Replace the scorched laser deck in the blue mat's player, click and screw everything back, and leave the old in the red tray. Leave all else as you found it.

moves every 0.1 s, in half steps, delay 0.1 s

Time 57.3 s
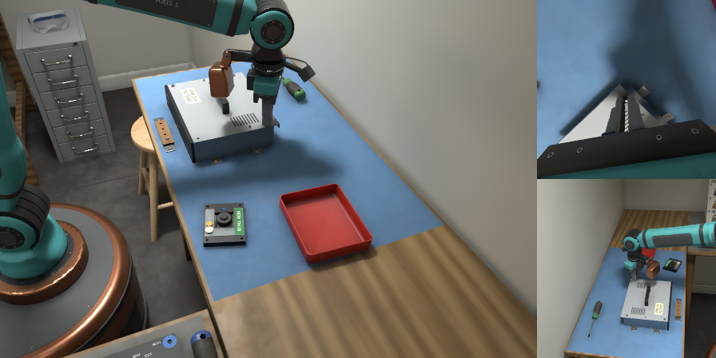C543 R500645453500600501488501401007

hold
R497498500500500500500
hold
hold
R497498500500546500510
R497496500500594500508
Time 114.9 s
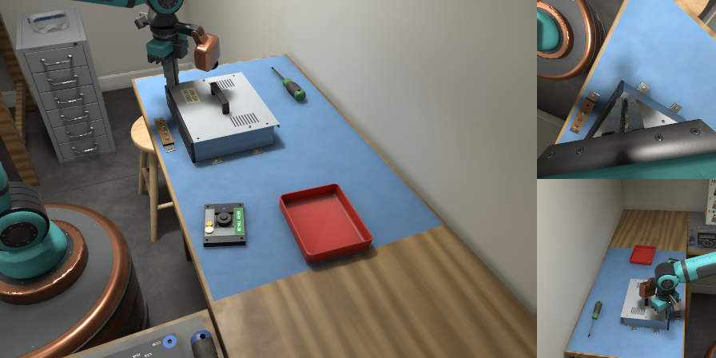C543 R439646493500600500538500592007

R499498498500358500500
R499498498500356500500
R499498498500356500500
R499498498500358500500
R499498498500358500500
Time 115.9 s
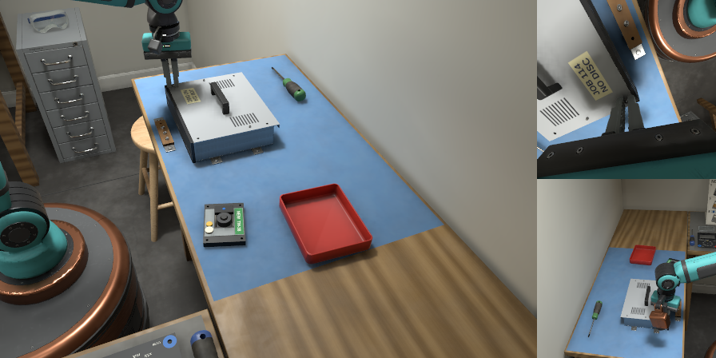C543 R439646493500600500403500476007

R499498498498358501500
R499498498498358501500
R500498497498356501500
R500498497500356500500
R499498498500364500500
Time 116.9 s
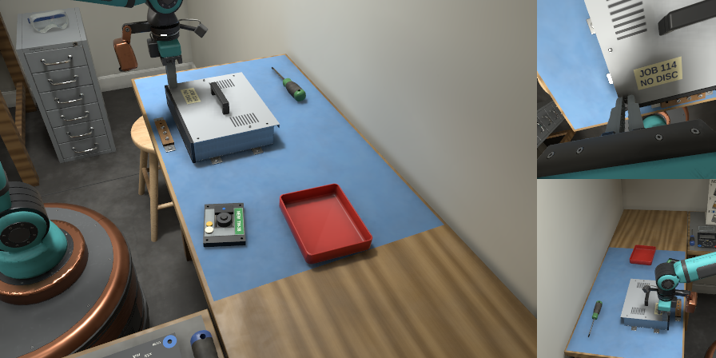C543 R439646493500600500534500406007

hold
R499498498500546500510
R499498498500592500508
R499496498500630500500
R499496498500640500500
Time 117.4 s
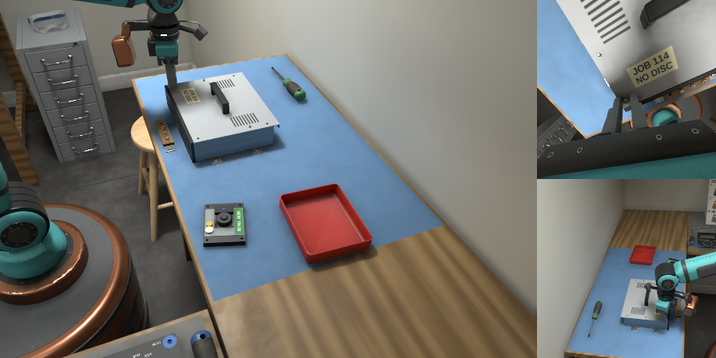C543 R439646493500600500504500400015

R499496498500644500500
R499498498502644499500
R500498500502644499500
R497498500502642499500
R497498500500642500500
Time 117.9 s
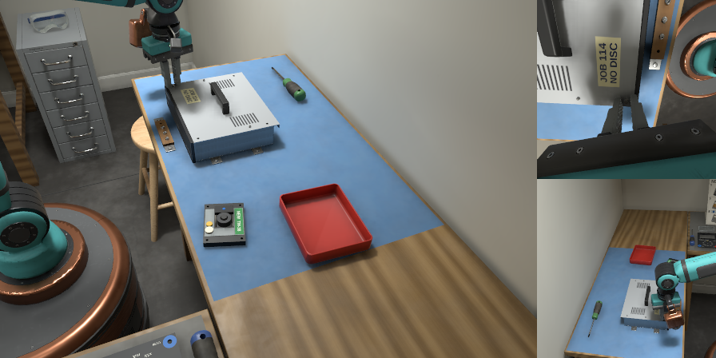C543 R439645493500600500416500446015

R497498500500642500500
R499498498500644500500
R499498498500644500500
R499498498500644500500
R499498498500642500500
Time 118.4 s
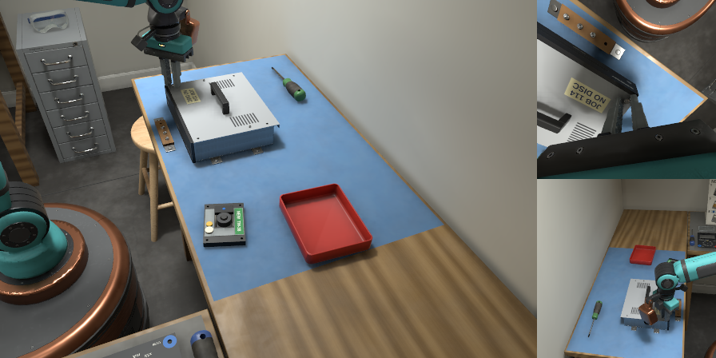C543 R439645493499600500407500537015

R500498500499642498500
R497498500499642498500
R497498500499642498500
R497498500500644500500
R499498498500644500500
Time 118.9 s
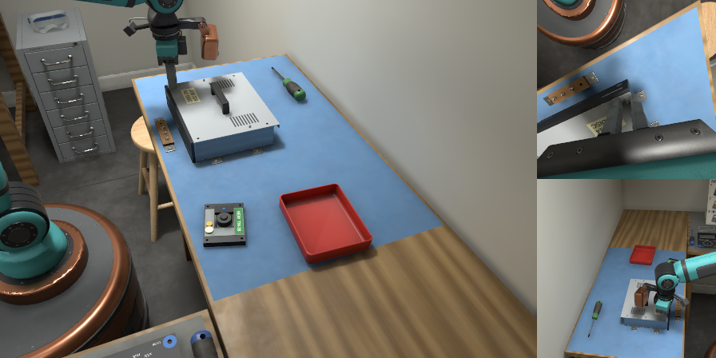C543 R439645493500600500495500600015

R500498500500644500500
R500498500499642498500
R497498500499642498500
R497498500500642500500
R497498500500642500500
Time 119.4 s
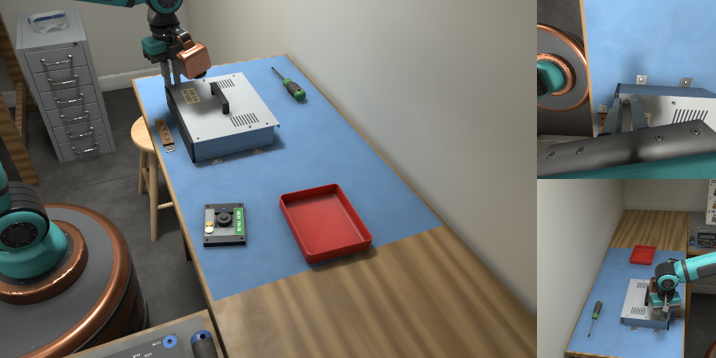C543 R439645493500600500584500554015

R500498500500644500500
R500498500500644500500
R499500498500644500500
R499500498500634500500
R499500498500596500500
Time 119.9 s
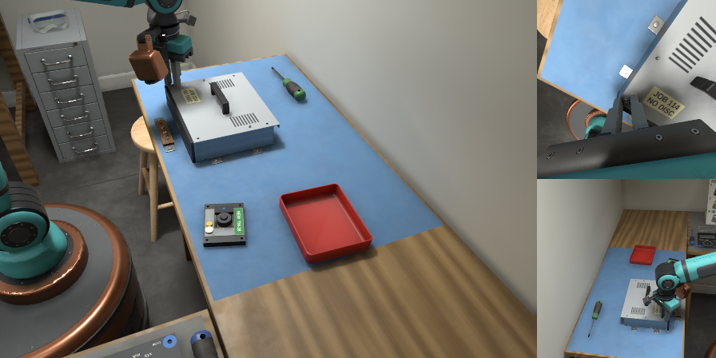C543 R439646493500600500589500454015

hold
hold
R499498498501504502500
hold
hold
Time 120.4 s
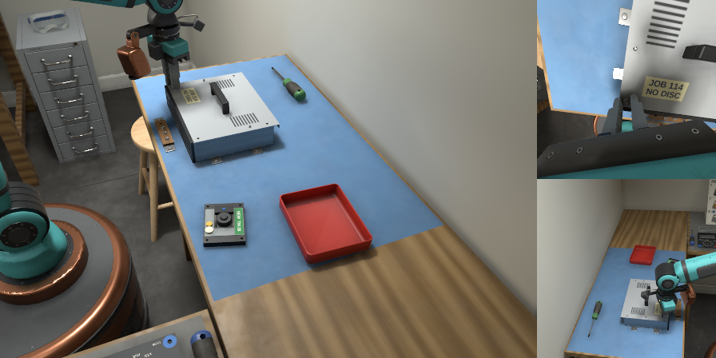C543 R439646493500600500569500428015

R497498500
hold
hold
R497498500
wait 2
R497498500500454500485
R497498500499406498500
R497498500500370500500
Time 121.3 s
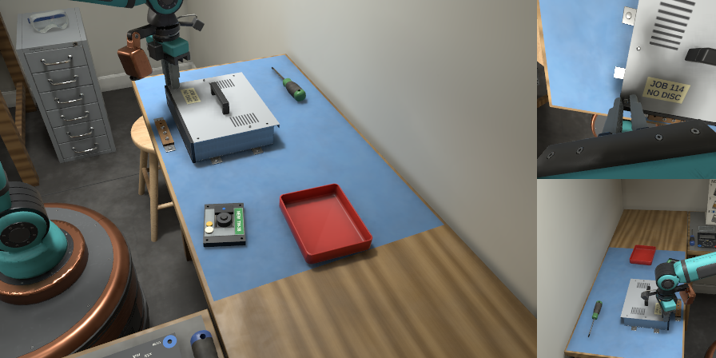C543 R439646493500600500573500431014

R497498500500358500500
R497498500500356500500
R497498500502356499500
R497498500502356499500
R497498500500356500500
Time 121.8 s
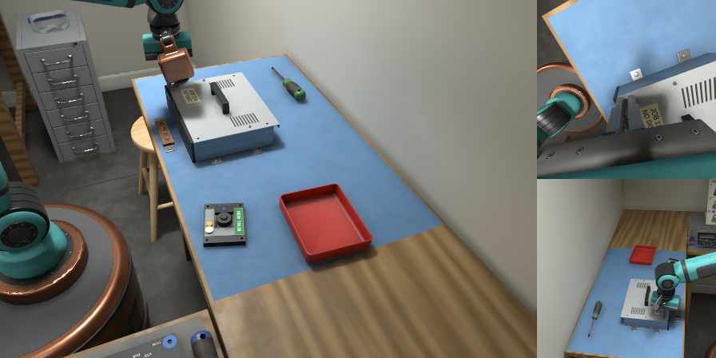C543 R439646493500600500594500533007

R497498500500356500500
R496498501500356500500
R496498501500356500500
R496498501500356500500
R496498501501358502500
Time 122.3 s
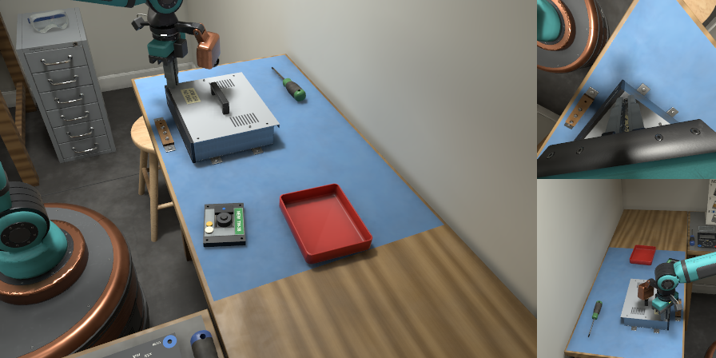C543 R439646493500600499518500598007

R496498501501358502500
R496498498501356502500
R496498498501356502500
R496498498501356502500
R496498498498356501500
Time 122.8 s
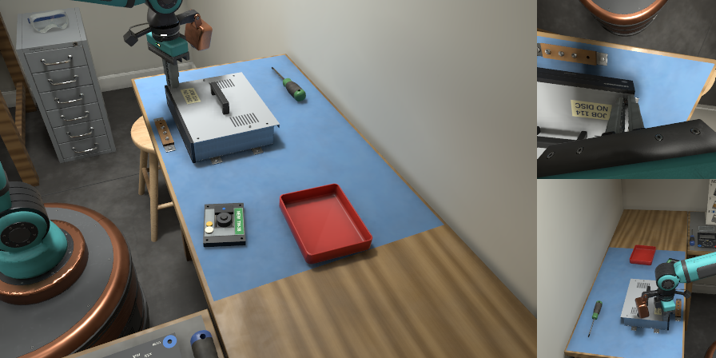C543 R439646493500600500424500565007

R496498498498356501500
R496498498498356501500
R496498498498356501500
R496498498498356501500
R497498500498356501500
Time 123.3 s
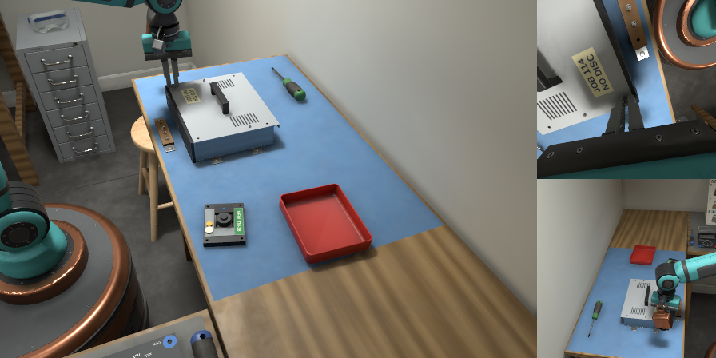C543 R439646493501600500403501477007

R497498500500358503500
R497498500500358503500
R497498500498358501500
R497498500500356500500
R497498500500364500500
